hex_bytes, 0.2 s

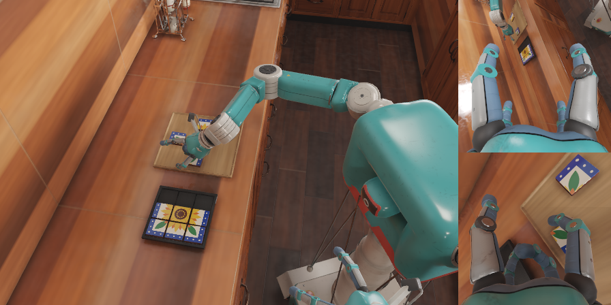R -151 1008 815, -63 76 15, 75 65 -15, 46, tips 0 -76 122, 36 0 123, 0 -17 79, -36 0 123. L 177 700 258, -34 67 66, 92 37 10, 126, tips 0 73 123, 73 0 123, 0 -73 123, -73 0 123. Base. Camera 1076, 0 77 63, 100 0 0

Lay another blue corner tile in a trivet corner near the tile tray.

A1A76B8C98147E480FA2A800800800800800800800800800800800800800800800800800800000800800800800800800800800800800800800800800800
